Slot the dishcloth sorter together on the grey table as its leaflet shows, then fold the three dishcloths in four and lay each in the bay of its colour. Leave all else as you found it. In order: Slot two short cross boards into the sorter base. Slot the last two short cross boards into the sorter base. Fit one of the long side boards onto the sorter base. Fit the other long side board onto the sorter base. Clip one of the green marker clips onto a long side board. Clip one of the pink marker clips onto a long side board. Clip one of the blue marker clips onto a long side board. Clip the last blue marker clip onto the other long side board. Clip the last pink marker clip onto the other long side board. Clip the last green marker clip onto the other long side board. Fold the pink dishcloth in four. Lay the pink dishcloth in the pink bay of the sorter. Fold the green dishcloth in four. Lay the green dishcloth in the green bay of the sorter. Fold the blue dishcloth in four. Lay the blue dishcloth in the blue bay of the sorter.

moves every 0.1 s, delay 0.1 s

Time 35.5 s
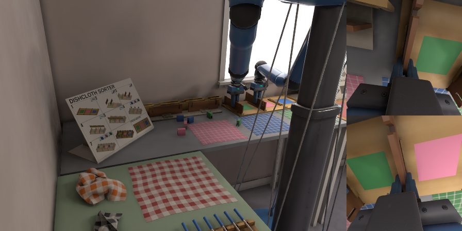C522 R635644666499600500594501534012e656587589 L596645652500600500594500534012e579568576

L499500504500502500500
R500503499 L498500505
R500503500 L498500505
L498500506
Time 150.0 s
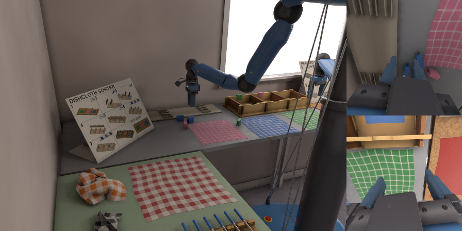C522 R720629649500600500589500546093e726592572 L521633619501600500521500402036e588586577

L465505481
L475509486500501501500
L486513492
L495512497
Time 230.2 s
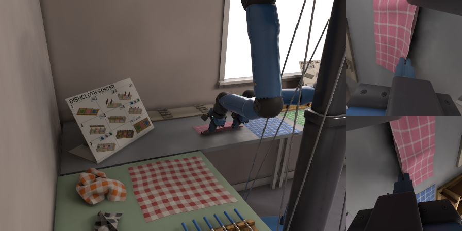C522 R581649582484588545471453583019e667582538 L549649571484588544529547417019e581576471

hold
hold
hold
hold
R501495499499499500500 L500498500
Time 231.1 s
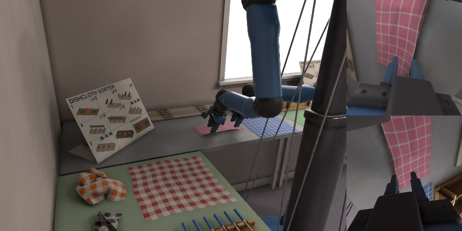C522 R582641582487593535471463588030e666582539 L549646570486590542530544415030e581577471

R495487504492511500500 L497489499496500499500
R494492505493514501500 L497489500496500498500
R493494504493514501500 L496490500496500498500
R494495504493513501500 L495492499496500499500
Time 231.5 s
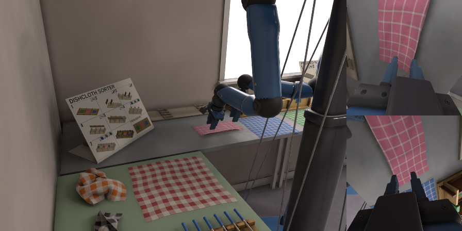C522 R579638584492596528488471595030e660581542 L547642570487592537531539413030e582577474

R494494505493513501500 L495493499496500499500
R494494504493514501500 L493493499496500498500
R493494504493514501500 L492494499496500498503
R493495504493513501500 L491496499496500499500
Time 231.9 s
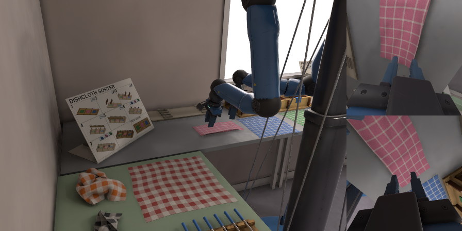C522 R576635586495598519508482598030e654580545 L544639570490594531531533411030e582579478

R494496504493514501503 L491496500496500499500
R494497503495515501500 L491496499496500499500
R494499501497515501500 L491497499496500498500
R494499501498515501500 L491497499496500498500
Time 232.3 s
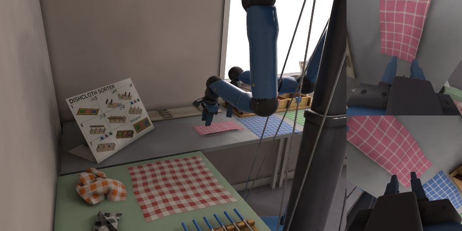C522 R573634587497599512533490594033e649578548 L540637569492597525532526409033e581580483

R495500501498515500500 L491496498496500499503
R494500501498515500500 L490496499495500499500
R495500500498515500504 L490497499495500498500
R494499501498515501500 L490497499496500498500
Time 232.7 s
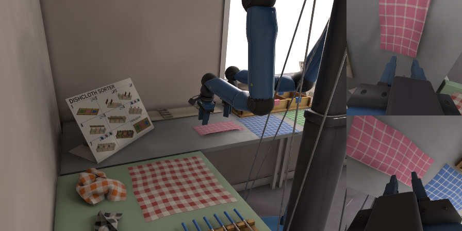C522 R571634587499600510551492586037e645577549 L536636569494598519532520407036e579581489

R495500501498515501500 L491497499496500499500
R495500501498515500500 L491496499496500499500
R495499500498515500504 L490496499496500499503
R494499500498515501500 L490496499496500499500
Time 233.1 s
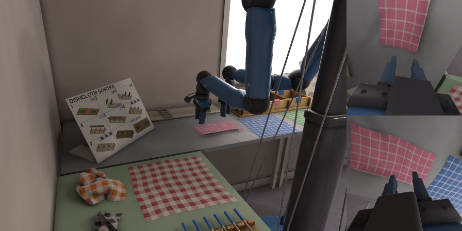C522 R569634588500600507570495572041e642575551 L532634569496599513533514406036e577582494

R494500500498515501500 L491497499495500498504
R494500501498515500500 L490496499495500498500
R495500501498515500503 L490496499496500499500
R495500501498515501500 L491497499496500499500
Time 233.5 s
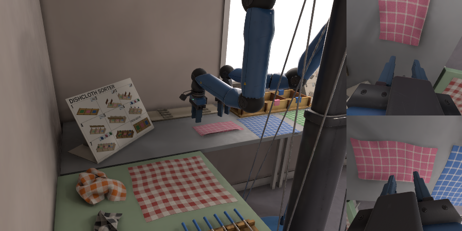C522 R566634588501600504584497554044e639574553 L527633568498600507533507406040e574582499

R494499500498514501500 L491497498496500499500
R495499500498512500500 L492496499497500499500
R496500500498510500500 L494497499497500499500
R498500500499507500500 L496498500
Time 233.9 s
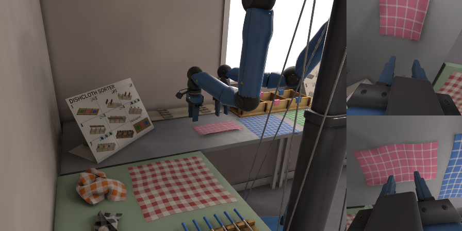C522 R564634588500600500593499536044e636573554 L524632568500600501533501406040e571582503

R499499500500504500500 L498499500499500500500
hold
R500500500
R500500500 L500500500
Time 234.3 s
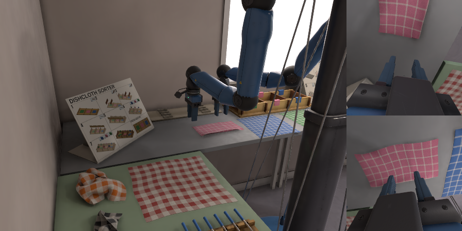C522 R564634588501600501594499533044e636572554 L523631568500600500533500406040e570582504

hold
hold
R500502500
R499505500
R497510499
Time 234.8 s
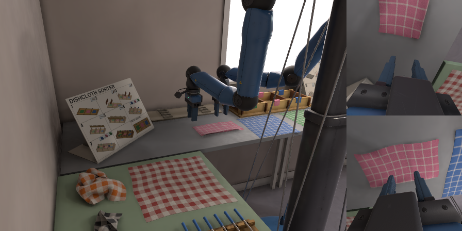C522 R564635589501600501594499533044e636572554 L523632568500600500533500406040e570582504

R496514499500500501500
R496518499
R495520499
R495521499499500500500
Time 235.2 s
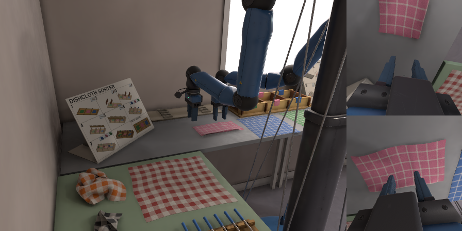C522 R562643588500600500594500533044e633571555 L523631568500600500533500406040e570582504

R496520499
R498517500
R500514500
R501509500
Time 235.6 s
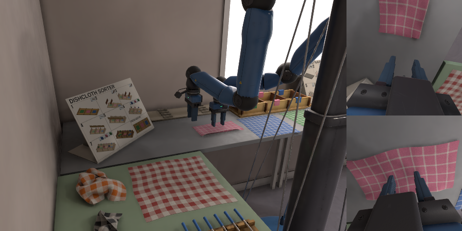C522 R561651588500600500594500533044e630569557 L523632568500600500533500406040e570582504

R500505500
hold
hold
hold
R500501500
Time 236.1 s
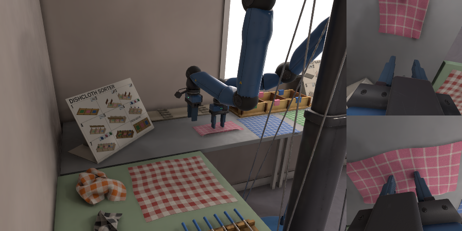C522 R561652588500600500594500533044e630569557 L523632568500600500533500406040e570582504

hold
R500501500
hold
R500502500
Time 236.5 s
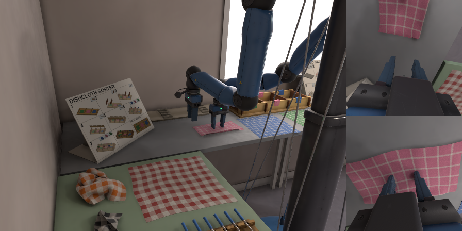C522 R561653588500600500594500533044e629568557 L523632568500600500533500406040e570582504

hold
R500501500
R500502499
R500502499500500501495
